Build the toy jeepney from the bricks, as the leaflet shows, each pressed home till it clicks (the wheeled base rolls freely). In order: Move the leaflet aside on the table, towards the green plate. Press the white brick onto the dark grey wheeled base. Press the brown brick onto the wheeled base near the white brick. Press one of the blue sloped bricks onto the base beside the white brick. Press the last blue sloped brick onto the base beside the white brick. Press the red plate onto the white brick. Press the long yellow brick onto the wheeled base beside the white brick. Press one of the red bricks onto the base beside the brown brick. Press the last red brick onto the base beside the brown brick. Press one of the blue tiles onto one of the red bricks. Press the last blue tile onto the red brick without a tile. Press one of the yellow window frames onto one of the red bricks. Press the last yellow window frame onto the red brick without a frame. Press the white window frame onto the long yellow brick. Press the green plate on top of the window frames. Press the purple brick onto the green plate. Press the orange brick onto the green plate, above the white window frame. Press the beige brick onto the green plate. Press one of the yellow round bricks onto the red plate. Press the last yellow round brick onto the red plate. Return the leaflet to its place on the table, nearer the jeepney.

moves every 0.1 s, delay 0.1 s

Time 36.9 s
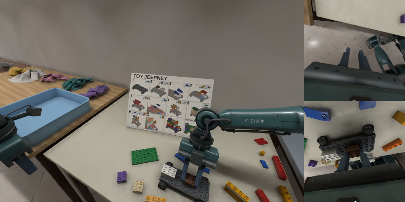C532 R530613297481590461590500457031e608546292 L411591295500600500589500455026e365541236

R500502499
R500505500
R500510500
R500513500
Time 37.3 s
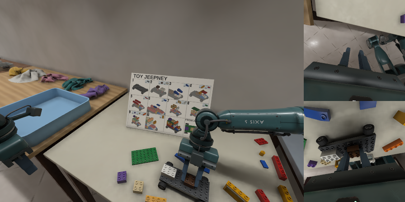C532 R530615297481590461591501457031e608546293 L411591295500600500589500455026e365541237

R501512500
hold
R502506499
R502501499
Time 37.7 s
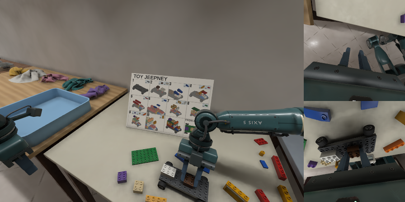C532 R530615297481590461591501457031e608547293 L411591295500600500589500455026e365541237

R501500499
hold
R500500500
hold
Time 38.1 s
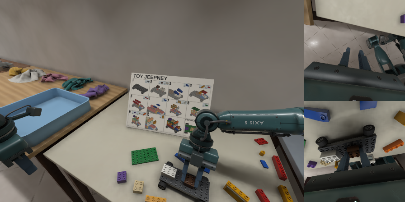C532 R530615296481590461590501457031e609547292 L411591295500600500589500455026e365541236

R500500500500500500510
R500500500500500500507
hold
hold
